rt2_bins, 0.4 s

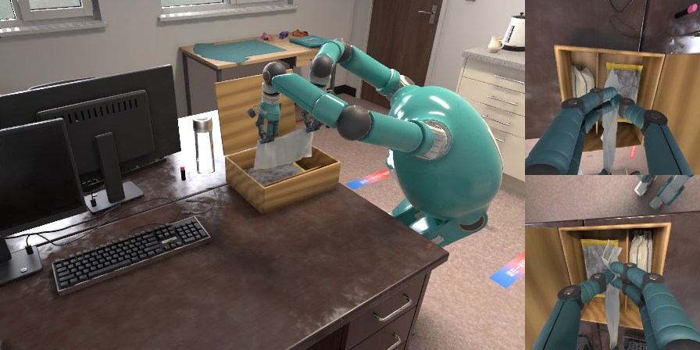R 459 84 224, 10 -15 -98, -65 74 -17, 0, tips 0 -6 145, 12 5 146, -12 3 146. L 610 210 228, 14 -11 -98, 65 -74 17, 0, tips 0 6 145, 12 -3 146, -12 -4 147. Base. Camera 462 1430 810, 11 -85 -51, -99 -13 1

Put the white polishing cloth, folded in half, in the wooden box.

0 126 130 98 122 128 128 255 128 128 128 128 128 128 128 128 128 126 130 98 126 123 128 255 128 128 128 128 128 128 128 128 128 128 128 128
